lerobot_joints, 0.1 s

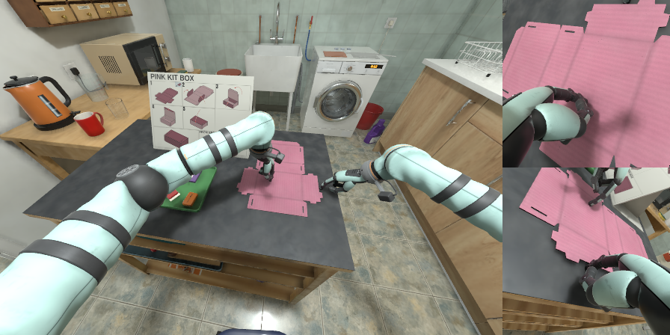R joints 52 68 -37 98 106 -72 1, 552 -265 10, -4 -5 -100, 61 79 -7, 0, tips 28 66 79, 24 92 102, 4 33 54. L joints 89 21 -56 64 103 -110 61, 572 -12 35, -41 25 -87, -74 46 49, 0, tips 28 -66 79, 24 -91 102, 4 -33 54. Torso joints 157. Base. Head 2 31. Camera 208 2 471, 70 4 -71, 4 -100 -1
{"right_j1.pos": 52.2, "right_j2.pos": 68.3, "right_j3.pos": -36.8, "right_j4.pos": 98.4, "right_j5.pos": 105.7, "right_j6.pos": -71.6, "right_j7.pos": 0.7, "right_grip.pos": 0, "right_thumb_x.pos": 27.5, "right_thumb_y.pos": 65.9, "right_thumb_z.pos": 79.5, "right_index_x.pos": 24.4, "right_index_y.pos": 92.3, "right_index_z.pos": 101.7, "right_middle_x.pos": 4.4, "right_middle_y.pos": 33.3, "right_middle_z.pos": 54.3, "left_j1.pos": 88.9, "left_j2.pos": 20.5, "left_j3.pos": -56.2, "left_j4.pos": 64.2, "left_j5.pos": 102.7, "left_j6.pos": -109.7, "left_j7.pos": 60.6, "left_grip.pos": 0, "left_thumb_x.pos": 27.6, "left_thumb_y.pos": -65.8, "left_thumb_z.pos": 79.1, "left_index_x.pos": 23.9, "left_index_y.pos": -91.3, "left_index_z.pos": 102.4, "left_middle_x.pos": 4.4, "left_middle_y.pos": -33.5, "left_middle_z.pos": 53.5, "t1.pos": 157.2, "forward.pos": 0.0, "left.pos": 0.0, "turn_left.pos": 0.0, "pan.pos": 2.3, "tilt.pos": 31.4}

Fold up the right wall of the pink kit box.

{"right_j1.pos": 53.2, "right_j2.pos": 67.0, "right_j3.pos": -37.7, "right_j4.pos": 98.0, "right_j5.pos": 104.5, "right_j6.pos": -71.8, "right_j7.pos": 1.8, "right_grip.pos": 0, "right_thumb_x.pos": 27.6, "right_thumb_y.pos": 65.0, "right_thumb_z.pos": 79.8, "right_index_x.pos": 24.4, "right_index_y.pos": 92.2, "right_index_z.pos": 101.7, "right_middle_x.pos": 4.2, "right_middle_y.pos": 33.3, "right_middle_z.pos": 54.8, "left_j1.pos": 88.8, "left_j2.pos": 20.0, "left_j3.pos": -56.5, "left_j4.pos": 62.9, "left_j5.pos": 103.0, "left_j6.pos": -110.0, "left_j7.pos": 60.1, "left_grip.pos": 0, "left_thumb_x.pos": 27.2, "left_thumb_y.pos": -66.4, "left_thumb_z.pos": 79.3, "left_index_x.pos": 24.1, "left_index_y.pos": -92.2, "left_index_z.pos": 101.5, "left_middle_x.pos": 4.5, "left_middle_y.pos": -33.3, "left_middle_z.pos": 53.9, "t1.pos": 156.5, "forward.pos": 0.0, "left.pos": 0.0, "turn_left.pos": 0.0, "pan.pos": 2.4, "tilt.pos": 31.4}
